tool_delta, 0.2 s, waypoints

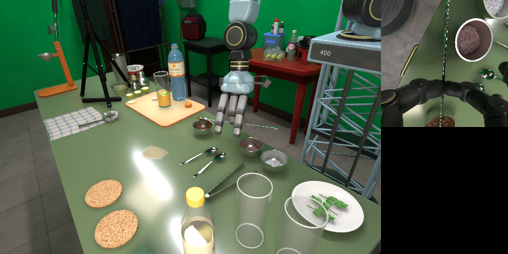R 132 407 694, -5 97 -25, -45 -25 -86, 0, tips 0 -12 159, 30 95 176, 0 7 161, -30 95 176. Camera 475, -3 51 86, 100 7 0

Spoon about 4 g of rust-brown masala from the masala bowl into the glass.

R471497458500499500500t500511494m500477481r500501499
